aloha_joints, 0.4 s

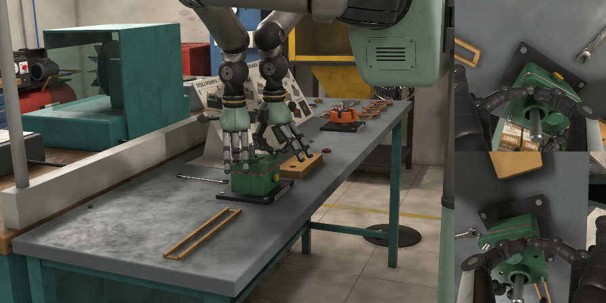R joints 92 26 -112 120 -71 -9 12, 395 -98 96, 1 -1 -100, -99 16 -1, 7, tips 0 -14 129, 23 93 136, 0 11 129, -23 94 136. L joints 99 6 -119 99 -61 3 -62, 466 0 96, 1 0 -100, 45 -89 1, 7, tips 0 14 129, 23 -93 137, 0 -11 130, -23 -91 139. Torso joints 839. Base. Camera -183 1358 511, 43 -87 -25, -90 -44 -4
[1.722, 0.110, -2.078, 1.725, -1.066, 0.060, -1.081, 0.06, 0.000, 0.014, 0.129, 0.023, -0.093, 0.137, 0.000, -0.011, 0.130, -0.023, -0.091, 0.139, 1.604, 0.451, -1.949, 2.098, -1.247, -0.165, 0.211, 0.06, 0.000, -0.014, 0.129, 0.023, 0.093, 0.136, 0.000, 0.011, 0.129, -0.023, 0.094, 0.136, 0.839, 0.000, 0.000, 0.000]

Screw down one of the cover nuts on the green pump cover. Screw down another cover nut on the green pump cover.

[1.738, 0.100, -2.101, 1.727, -1.045, 0.072, -1.237, 0.00, 0.000, 0.007, 0.125, 0.023, -0.083, 0.143, 0.000, -0.001, 0.124, -0.023, -0.089, 0.140, 1.588, 0.453, -1.933, 2.095, -1.263, -0.169, 0.382, 0.00, 0.000, -0.007, 0.125, 0.023, 0.082, 0.143, 0.000, 0.000, 0.124, -0.023, 0.083, 0.143, 0.839, 0.000, 0.000, 0.000]
